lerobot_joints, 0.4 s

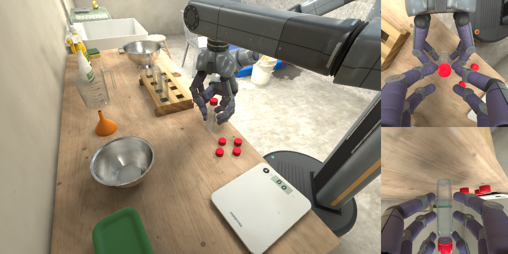R joints 53 16 -85 89 84 -26 -123, 561 308 55, 4 88 -47, -100 5 0, 35, tips 22 -27 176, 22 28 176, -22 28 176, -22 -28 176. L joints 54 69 -58 99 -102 90 -161, 564 334 132, 0 0 -100, -99 12 0, 38, tips 22 29 176, 22 -28 176, -22 -28 176, -22 28 176. Torso joints 690. Camera 454 852 490, 25 -70 -67, -94 -35 2
{"right_j1.pos": 53.4, "right_j2.pos": 16.0, "right_j3.pos": -85.1, "right_j4.pos": 89.2, "right_j5.pos": 84.1, "right_j6.pos": -25.7, "right_j7.pos": -123.1, "right_grip.pos": 23, "right_thumb_x.pos": 22.1, "right_thumb_y.pos": -26.9, "right_thumb_z.pos": 175.6, "right_index_x.pos": 22.1, "right_index_y.pos": 27.6, "right_index_z.pos": 175.6, "right_middle_x.pos": -22.1, "right_middle_y.pos": 27.6, "right_middle_z.pos": 175.6, "right_ring_x.pos": -22.1, "right_ring_y.pos": -27.6, "right_ring_z.pos": 175.6, "left_j1.pos": 53.9, "left_j2.pos": 69.3, "left_j3.pos": -57.7, "left_j4.pos": 99.0, "left_j5.pos": -102.0, "left_j6.pos": 90.1, "left_j7.pos": -160.9, "left_grip.pos": 25, "left_thumb_x.pos": 22.1, "left_thumb_y.pos": 29.3, "left_thumb_z.pos": 175.9, "left_index_x.pos": 22.1, "left_index_y.pos": -28.3, "left_index_z.pos": 175.6, "left_middle_x.pos": -22.1, "left_middle_y.pos": -28.3, "left_middle_z.pos": 175.6, "left_ring_x.pos": -22.1, "left_ring_y.pos": 28.2, "left_ring_z.pos": 175.6, "t1.pos": 689.7}

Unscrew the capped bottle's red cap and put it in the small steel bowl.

{"right_j1.pos": 53.5, "right_j2.pos": 16.1, "right_j3.pos": -85.2, "right_j4.pos": 89.4, "right_j5.pos": 83.7, "right_j6.pos": -25.6, "right_j7.pos": -122.7, "right_grip.pos": 8, "right_thumb_x.pos": 22.1, "right_thumb_y.pos": -13.7, "right_thumb_z.pos": 171.9, "right_index_x.pos": 22.1, "right_index_y.pos": 10.4, "right_index_z.pos": 170.9, "right_middle_x.pos": -22.1, "right_middle_y.pos": 10.4, "right_middle_z.pos": 170.9, "right_ring_x.pos": -22.1, "right_ring_y.pos": -10.4, "right_ring_z.pos": 170.9, "left_j1.pos": 53.9, "left_j2.pos": 69.4, "left_j3.pos": -57.7, "left_j4.pos": 99.0, "left_j5.pos": -102.0, "left_j6.pos": 90.1, "left_j7.pos": -160.9, "left_grip.pos": 27, "left_thumb_x.pos": 22.1, "left_thumb_y.pos": 29.9, "left_thumb_z.pos": 176.4, "left_index_x.pos": 22.1, "left_index_y.pos": -30.4, "left_index_z.pos": 176.0, "left_middle_x.pos": -22.1, "left_middle_y.pos": -30.4, "left_middle_z.pos": 176.0, "left_ring_x.pos": -22.1, "left_ring_y.pos": 30.1, "left_ring_z.pos": 176.0, "t1.pos": 689.7}
